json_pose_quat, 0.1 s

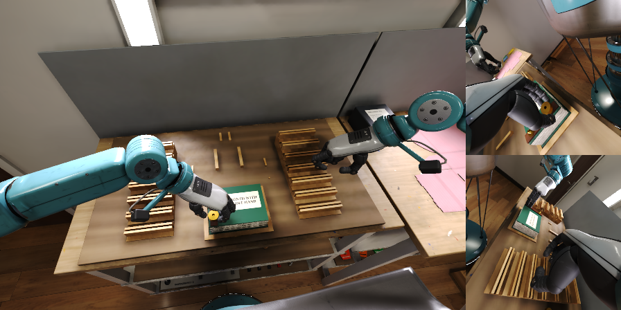R 369 -314 945, 0 0 -100, 41 91 0, 15, tips 17 26 106, 17 68 108, 6 44 75. L 341 -8 889, 1 1 -100, 27 96 1, 27, tips 15 -26 124, 24 -68 125, 6 -68 126. Base. Head -12 52. Camera 133 -15 1382, 60 -13 -79, -20 -98 0
{"right": {"position": [0.369, -0.314, 0.945], "rotation": [0.002, -0.212, -0.977, 0.000], "gripper": 0.015, "thumb": [0.017, 0.026, 0.106], "index": [0.017, 0.068, 0.108], "middle": [0.006, 0.044, 0.075]}, "left": {"position": [0.341, -0.008, 0.889], "rotation": [0.002, 0.138, 0.990, 0.005], "gripper": 0.027, "thumb": [0.015, -0.026, 0.124], "index": [0.024, -0.068, 0.125], "middle": [0.006, -0.068, 0.126]}, "base": [0.000, 0.000, 0.000], "head": [-0.206, 0.907]}

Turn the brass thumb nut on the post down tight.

{"right": {"position": [0.369, -0.314, 0.944], "gripper": 0.016, "middle": [0.006, 0.044, 0.074]}, "left": {"position": [0.339, -0.009, 0.889], "rotation": [0.001, -0.066, 0.998, 0.002], "thumb": [0.016, -0.027, 0.124], "middle": [0.006, -0.069, 0.126]}, "head": [-0.208, 0.906]}
